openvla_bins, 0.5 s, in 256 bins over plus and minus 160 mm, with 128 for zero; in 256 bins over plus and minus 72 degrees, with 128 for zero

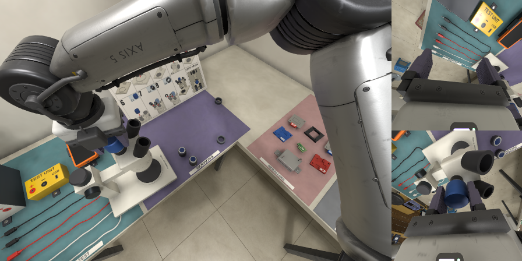R -188 24 341, 0 53 85, 94 -30 19, 43. L -543 158 281, 0 53 85, 52 -73 45, 94. Base. Camera 576, 0 -52 -85

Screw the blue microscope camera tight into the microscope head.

128 128 128 127 184 219 110 128 128 128 128 128 128 255 128 128 128
